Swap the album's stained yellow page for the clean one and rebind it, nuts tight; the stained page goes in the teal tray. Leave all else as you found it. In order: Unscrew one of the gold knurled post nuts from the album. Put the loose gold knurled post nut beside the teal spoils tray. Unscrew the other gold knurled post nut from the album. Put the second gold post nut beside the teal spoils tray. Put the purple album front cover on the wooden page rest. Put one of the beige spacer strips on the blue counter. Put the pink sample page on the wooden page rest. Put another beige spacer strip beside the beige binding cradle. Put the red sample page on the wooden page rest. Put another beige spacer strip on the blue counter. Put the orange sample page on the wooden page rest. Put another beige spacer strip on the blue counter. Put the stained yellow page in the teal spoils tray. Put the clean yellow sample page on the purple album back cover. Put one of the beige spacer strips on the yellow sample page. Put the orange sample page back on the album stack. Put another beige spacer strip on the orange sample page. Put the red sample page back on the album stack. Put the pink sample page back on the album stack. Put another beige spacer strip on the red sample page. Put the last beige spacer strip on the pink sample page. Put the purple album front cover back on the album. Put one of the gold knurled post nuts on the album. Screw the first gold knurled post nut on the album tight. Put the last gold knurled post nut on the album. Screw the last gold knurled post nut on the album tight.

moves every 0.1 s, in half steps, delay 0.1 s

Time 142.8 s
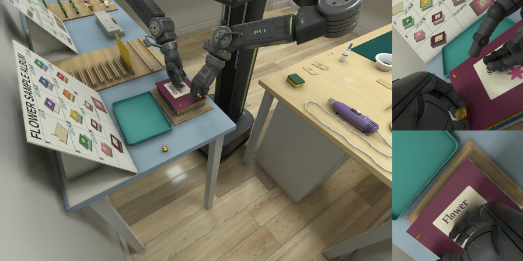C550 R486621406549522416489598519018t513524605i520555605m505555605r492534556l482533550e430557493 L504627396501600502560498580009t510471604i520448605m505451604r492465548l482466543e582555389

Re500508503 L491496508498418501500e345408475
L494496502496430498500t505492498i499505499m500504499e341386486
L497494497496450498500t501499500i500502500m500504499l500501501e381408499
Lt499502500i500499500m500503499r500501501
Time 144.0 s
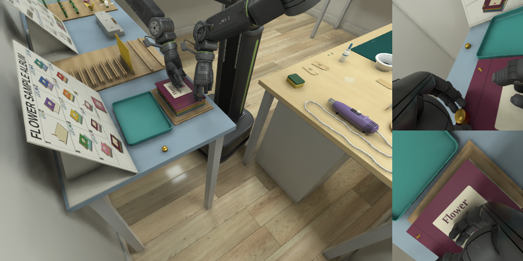C550 R486621406549522416489598519017t513524605i520555605m505554604r492534556l482533550e430557493 L503627397500600500510500599024t511479604i520442605m505442605r492466551l482466545e557539386

L501500502500562500500r500500502e568506497
Rm500510502 L501500502500606500500m500500501e633530502
Re500512503 L501500502500636500500l501500501e676548515
Rm501510501 L506498500498650501500r499500501e676550531
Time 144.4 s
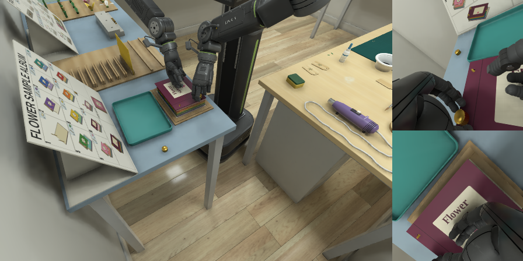C550 R486621406549522416489598519018t513524605i520555605m505554605r492534556l482533550e430557493 L503627397501600501535499594025t512479604i520442605m506441605r492466554l482467549e565540386

L506498498500650503500e647540537
L505498496498644504500r500500501
Re501510502 L502496496500624506500e544490515
L497496497501604507500
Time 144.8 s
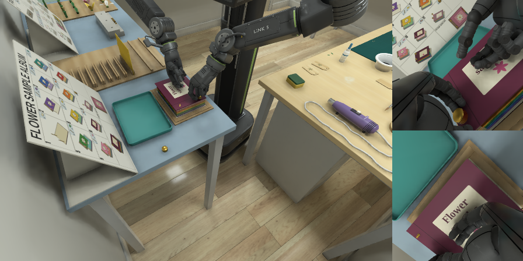C550 R486620406549522416489598519018t513524605i520555605m506555605r492534556l482533550e430557493 L504627397504600501592496539025t512479604i520442605m505442605r491466555l482467550e589546391

Rm500509501 L496496495501588507500m500499500e482468494
L495498494500582506500e481490493
Re500510503 L495498494500588503500e485522495
L496498498500598503500
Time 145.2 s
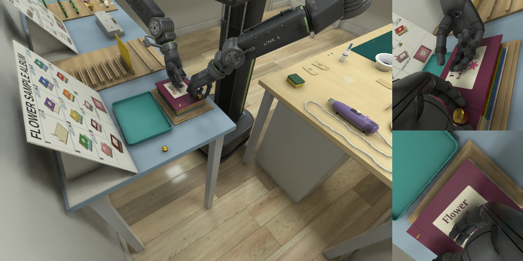C550 R486620406549522416489598519018t513524605i520555605m505555605r492534556l482533550e430557493 L505627396502600500599498485025t512479604i520442605m505442605r492466555l482467550e588542390

L496496501503612503500
L497496503503628503500
L495496504504642502500e404522480
L495496504504652502500e381512481
